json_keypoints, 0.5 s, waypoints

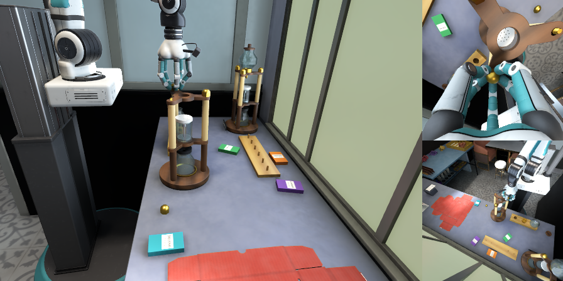R 381 -131 333, 0 -1 -100, -98 22 0, 21, tips 0 -18 147, 18 -6 146, 11 16 146, -11 15 146, -17 -5 146. Base. Camera 326 -981 531, 20 88 -43, 98 -20 4
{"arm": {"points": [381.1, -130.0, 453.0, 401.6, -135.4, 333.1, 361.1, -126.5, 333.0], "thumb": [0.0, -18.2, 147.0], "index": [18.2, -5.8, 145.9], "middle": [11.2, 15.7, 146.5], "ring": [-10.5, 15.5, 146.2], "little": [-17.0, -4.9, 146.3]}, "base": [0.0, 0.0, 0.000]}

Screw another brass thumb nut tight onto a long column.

{"arm": {"points": [380.6, -130.4, 453.9, 402.3, -133.8, 334.0, 359.4, -129.3, 333.8], "thumb": [0.0, -18.9, 146.6], "index": [19.3, -5.9, 145.9], "ring": [-10.1, 16.0, 146.2], "little": [-17.6, -4.5, 146.4]}, "base": [-0.1, -0.2, 0.000]}
